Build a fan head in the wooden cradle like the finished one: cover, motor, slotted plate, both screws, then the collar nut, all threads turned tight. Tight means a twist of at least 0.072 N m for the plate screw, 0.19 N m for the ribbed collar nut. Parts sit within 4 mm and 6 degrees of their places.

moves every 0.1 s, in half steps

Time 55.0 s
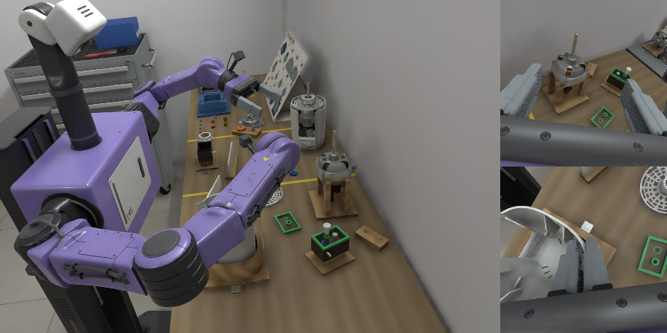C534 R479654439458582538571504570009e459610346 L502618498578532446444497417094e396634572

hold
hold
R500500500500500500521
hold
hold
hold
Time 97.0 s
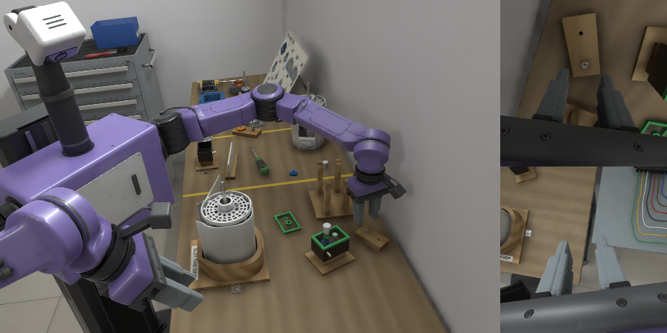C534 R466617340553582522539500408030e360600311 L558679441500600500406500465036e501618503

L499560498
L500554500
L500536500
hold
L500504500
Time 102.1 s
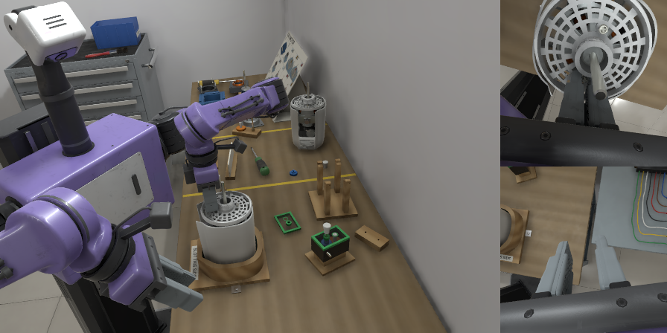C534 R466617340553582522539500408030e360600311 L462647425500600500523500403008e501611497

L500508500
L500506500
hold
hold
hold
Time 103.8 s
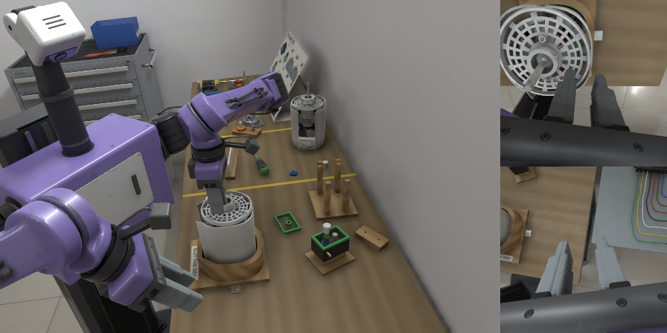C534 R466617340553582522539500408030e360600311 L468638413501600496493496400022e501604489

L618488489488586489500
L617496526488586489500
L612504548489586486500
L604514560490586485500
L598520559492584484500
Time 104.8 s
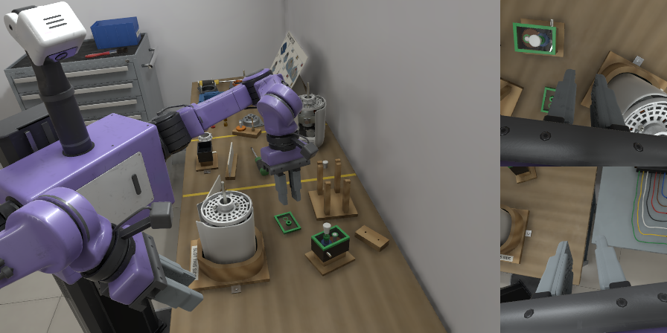C534 R466617340553582522539500408030e360600311 L508642421505598481407497463022e496610512

L523512494498520494500
hold
hold
hold
hold
B500500502
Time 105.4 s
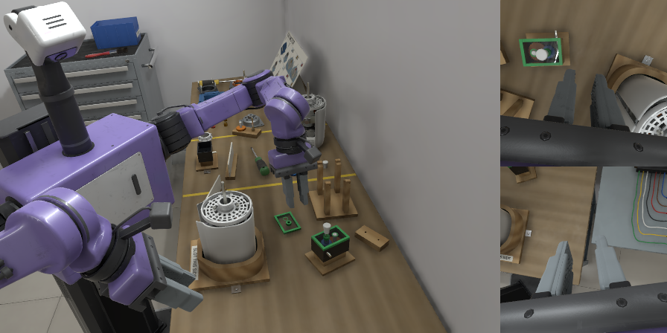C534 R466617340553582522539500408030e360600311 L512644420506598479403500474022e496610512

B499500508
B499500518
B498500530
L501500504 B497500542
R503500503 L501500504 B495500553
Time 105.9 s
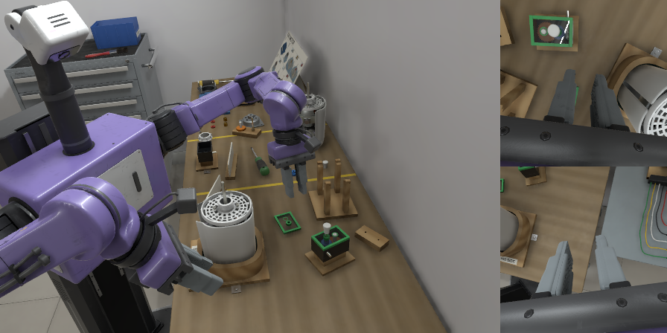C534 R474617348551582527547500412030e368600310 L512644432508598480406500465022e490610520

B495500562
R501498504 B494500569
B494500576
R501500502 L501500502 B493500581
B494499585
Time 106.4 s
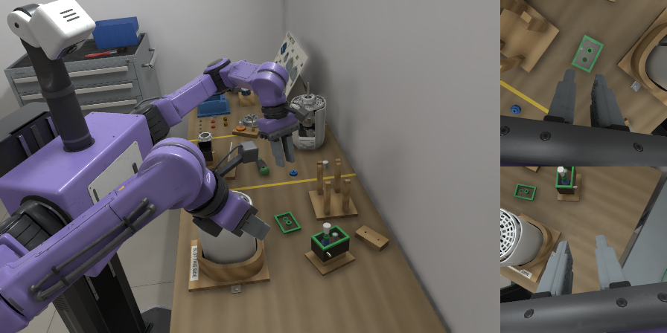C534 R492617376543582539567500426030e397600312 L507644466512598482418500443022e465610545

L500500503 B493499587
B493499588
B493499586
B493499584
B494499579
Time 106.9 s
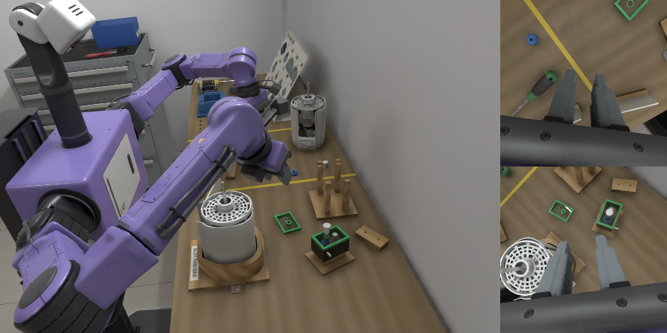C534 R503617412529582550586500449030e431600324 L491644504517598486438500422022e427610566

B494500573
B495500566
L500500497 B495500558
B496500549
B497500537
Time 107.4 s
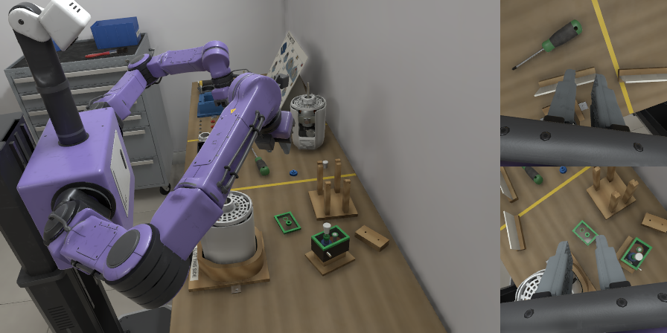C534 R504617439519582554595500468030e453600339 L474644526520598490455500411022e396610574

R500500497 B498500526
L503500497 B499500514
R501500494
hold
L500500497
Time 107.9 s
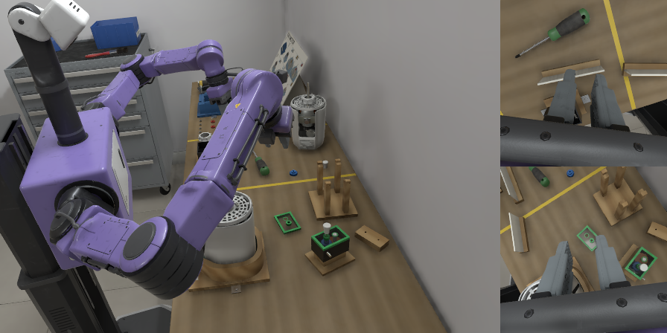C534 R503617443517582555596500471030e458600342 L471644529520598491459500409022e389610575

Le503506500
hold
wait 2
L500498500
R500500500
hold
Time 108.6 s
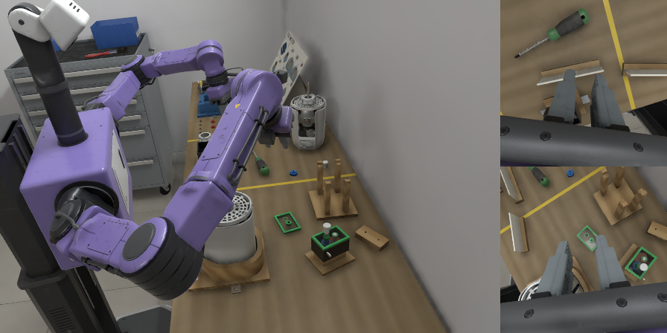C534 R503617442517582555596500471030e458600342 L471644529520598491459500409022e390611575

hold
L509512505499512498512
L520526512497524497535
L533546522496542495500
L544560528495556494527
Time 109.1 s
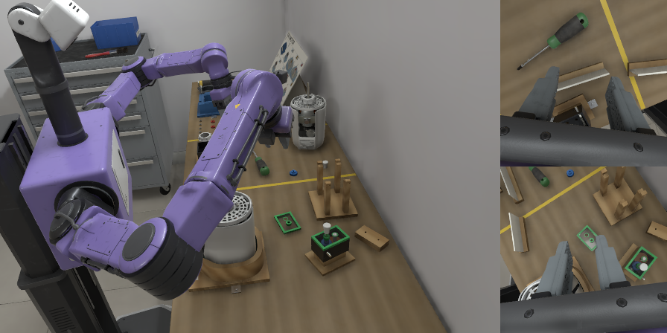C534 R503617442517582555596500471030e458600342 L473647530520597488449500414057e390612575

L555572532494570492500
L558580533492576491510
L558582533492578491500
L553580529491574492500
L543572524492564494500
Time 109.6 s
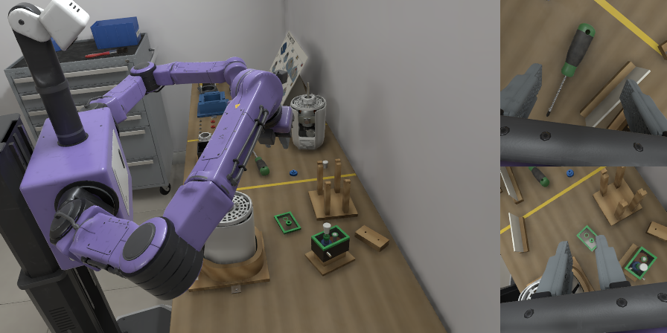C534 R503617443517582555596500471030e458600342 L485664537514595472411499454094e396617574

L532562517493554495500
L520552512495538497500
L509542505496524498500
L504526502
hold
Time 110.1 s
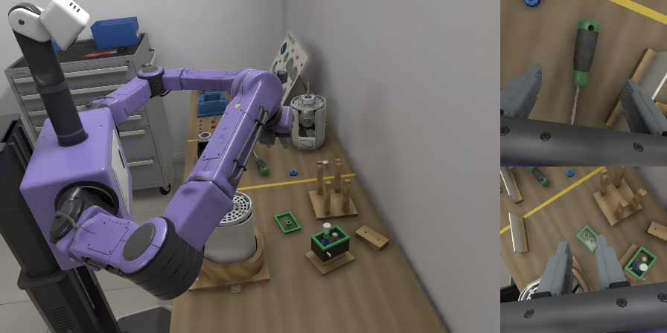C534 R503617443517582555596500471030e458600342 L489674539508594466403500475094e401620572

hold
hold
L498526501500500500482
L500550503500500500461
L498578504
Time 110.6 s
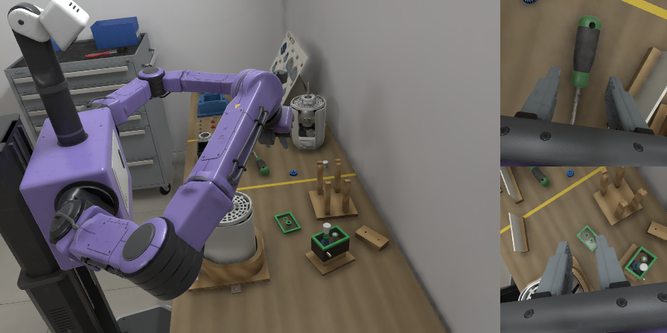C534 R503617442517582555596500471030e458600342 L489677539508594466403500475055e402621572

L500584503502498499495
L498576501
L500558500
L500534500
hold
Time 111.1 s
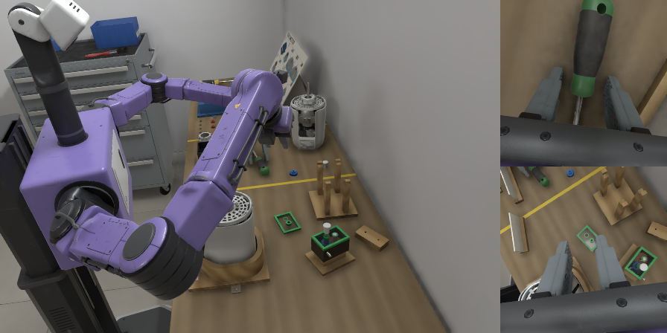C534 R503617443517582555596500471030e458600342 L489691539509594467403500475050e402626572

hold
hold
L500500500500500500460
L500500500500500500460
L500500500500500500460
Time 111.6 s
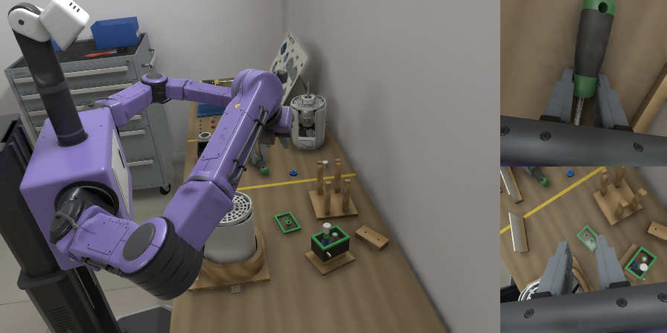C534 R503617443517582555596500471030e458600342 L489692539509594467403500475027e402626572

L500500500500500500490
L500500500500500500490
L500500500500500500490
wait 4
R490496513502488496505 L500494500
R479492528504474489515 L499486498e500504500
R464488550508452481500 L497466490494502502500
R452484568511438473511 L494446474487506503500
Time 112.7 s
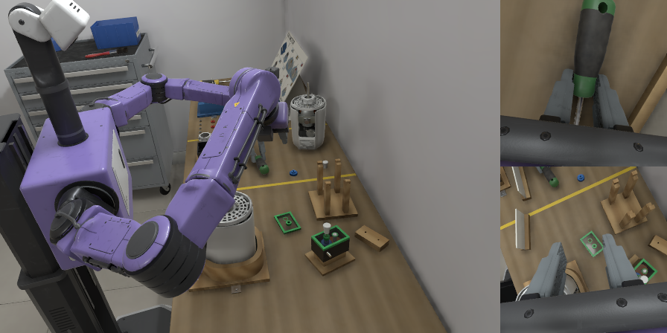C534 R500615447513579559599494487056e458600343 L488689539508594466403500475027e402626572

R444482583515426464500 L489414449474510506500
R442480590521422459506 L486388426465514508500
R441480592523422455500 L482368409458516512500
R443478588526426456500 L479360398455518514500
R448480579524434460500 L478356394453520515500
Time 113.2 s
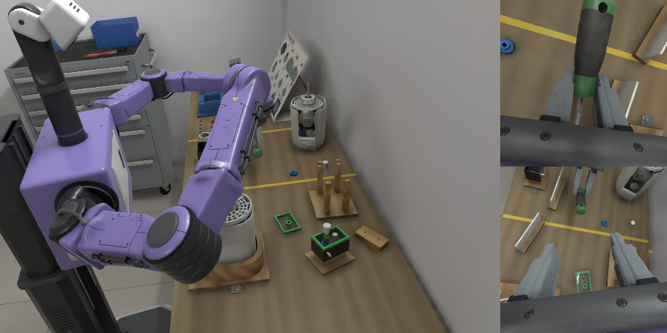C534 R488611465499569573587464535062e464602349 L485666523498582443402488486027e404622572

R455486568522446464500 L478356394453520515500
R469496554517462473500 L478358394456518516500
R479504541512476483500 L479364398459516516500
R489508525506486492500 L480378410463516515500
L485398425467514514500
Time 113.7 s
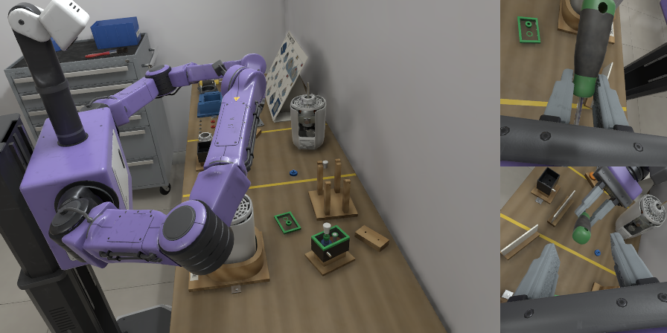C534 R483611475491562578570448549062e468604355 L481638503482562423403476504027e410618568

L488424445475510510500
L491446461482506507500
R500498500 L495470478
hold
L500496497498500501500
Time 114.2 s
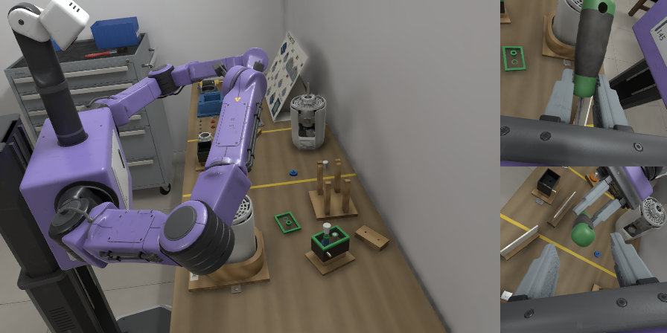C534 R483611475490562578570448550062e468604355 L480629496477553419404473510027e414617565

hold
hold
hold
R497514515
R495526532
R494540549502500499500
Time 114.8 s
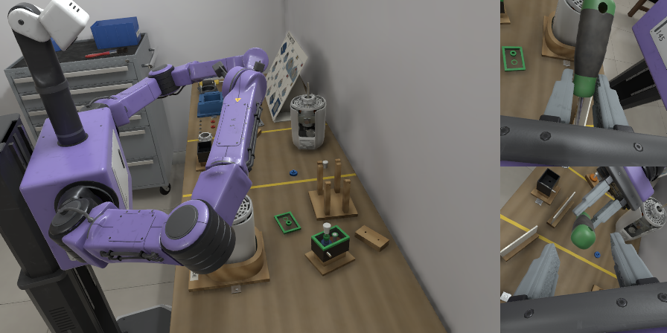C534 R483612476491562578570448550062e469604356 L480629496477553418404473510027e414617565

R495544556
R496548558
R493544555
R494538546
R495530538
